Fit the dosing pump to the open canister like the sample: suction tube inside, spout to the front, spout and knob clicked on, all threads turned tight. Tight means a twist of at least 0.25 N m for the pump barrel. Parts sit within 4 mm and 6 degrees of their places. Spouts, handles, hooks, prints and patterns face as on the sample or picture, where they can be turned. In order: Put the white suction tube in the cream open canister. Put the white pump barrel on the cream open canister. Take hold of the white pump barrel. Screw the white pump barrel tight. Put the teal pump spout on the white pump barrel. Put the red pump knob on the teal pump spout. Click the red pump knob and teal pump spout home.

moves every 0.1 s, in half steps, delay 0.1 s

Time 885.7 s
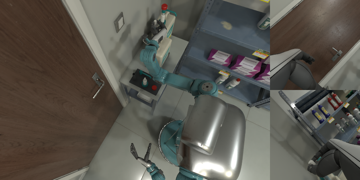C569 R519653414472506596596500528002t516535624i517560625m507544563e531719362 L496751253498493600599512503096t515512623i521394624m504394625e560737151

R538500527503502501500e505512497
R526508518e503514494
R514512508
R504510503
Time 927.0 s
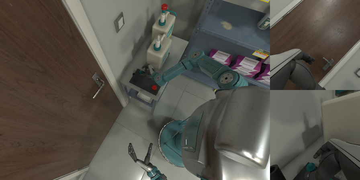C569 R497765397425564518522498598028t515516624i515577625m507544575e588701380 L496716253498493600599512503096t515512623i521394624m504394625e560706150

R492516502t500511500i500489500
Rt500502500i500497500m500500499
Rt501510497i502489497m500500497
Rt502522493i503478492
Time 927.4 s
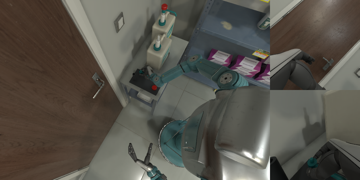C569 R496769398425564518522498598013t515527624i515567626m507544574e586705377 L496716253498493600599512503096t515512623i521394624m504394625e560706150

Rt503530488i505471487m500500497
R502488499t503528489m500500497e507502501
R502474499t503529488i505470487m500500497e517504502
R502452499m500500497e525500509
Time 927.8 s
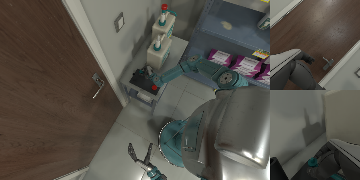C569 R495768398425564518522498597009t515530623i515565624m507544571e587705377 L496716253498493600599512503096t515512623i521394624m504394625e560706150

R502432499m500500497e529496511
R507412501i502470487m500500497e536494512
R510400501e537486516
R514396501t506528489m500500497
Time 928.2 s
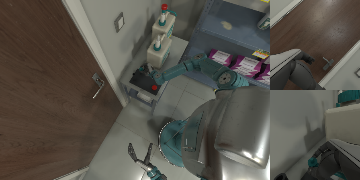C569 R496755397425564518522498597009t513530623i520565625m507544567e593704379 L496716253498493600599512503096t515512623i521394624m504394625e560706150

R516394500
R519396501
R519396501t507529488m500501498
R518396499e511452528
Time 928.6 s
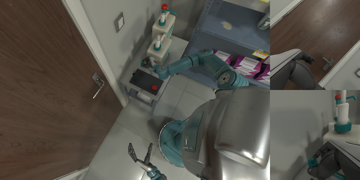C569 R500733397425564518522498597009t514530623i518565625m507544564e599697385 L496716253498493600599512503096t515512623i521394624m504394625e560706150

R518394499e509450527
R520396503e508452523
R523398508e512452521
R530402517e523444521
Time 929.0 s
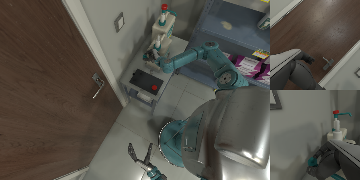C569 R504710397425564518522498597010t517530623i518565625m507545563e601687390 L496716253498493600599512503096t515512623i521394624m504394625e560706150

R537408530e537436521
R545418543e556420519
R554430555
R558440562
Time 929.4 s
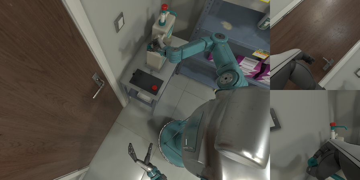C569 R512691403425564518522498598010t517530624i518565625m507545563e609673394 L496716253498493600599512503096t515512623i521394624m504394625e560706150

R557450564
R548462558
R540472546e549418477
R527492531e528460484
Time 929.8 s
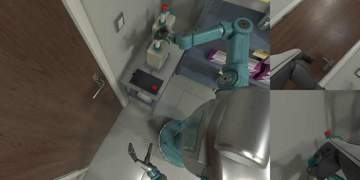C569 R523680416425564518522498598010t517530624i518565625m507545563e625650393 L496716253498493600599512503096t515512623i521394624m504394625e560706150

R514508517e514482492
R506512506
hold
hold
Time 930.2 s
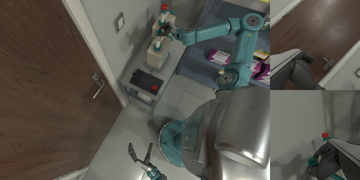C569 R527680421425564518522498598010t517530624i518565625m507545563e629643391 L496716253498493600599512503096t515512623i521394624m504394625e560706150

hold
R498508501499498494500
R497516499498494488500
R497520499498494488500
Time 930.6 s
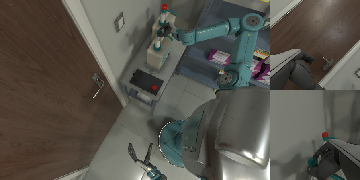C569 R527681420427566517521498598010t517530624i518565625m507545563e629644391 L496716253498493600599512503096t515512623i521394624m504394625e560706150

R498522501498496492500
R498522501
R500518500501500497500t503523492i501477491
R500512500t501508498i500492498
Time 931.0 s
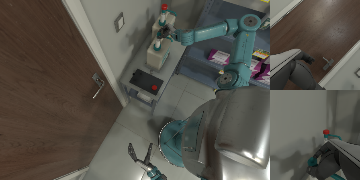C569 R527686420430570514518498598010t517530624i518565625m507545563e628645391 L496716253498493600599512503096t515512623i521394624m504394625e560706150

R500506500500500500500t500499500i501500500
Rt499499500i502501500
Rt499499500i501502500
Rt500498500i501502500
